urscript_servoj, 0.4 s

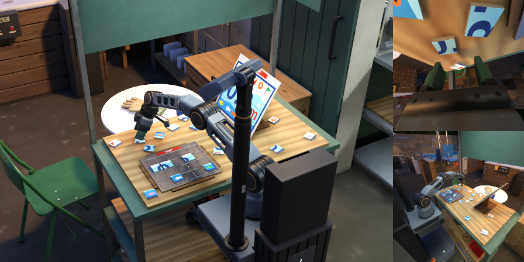R joints -14 61 48 24 60 114, 690 219 85, 14 39 -91, -94 35 1, 62. Torso joints 493. Base. Camera -1122 898 1419, 72 -39 -57, -48 -88 -1
servoj([-0.2366, 1.0604, 0.8339, 0.4164, 1.0396, 1.9905])
rq_move(87)
set_torso([0.493])
set_base([0.000, 0.000, 0.0000])

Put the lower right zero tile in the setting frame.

servoj([-0.2194, 1.1906, 0.6531, 0.4493, 1.0522, 2.0182])
set_base([0.000, 0.000, -0.0001])
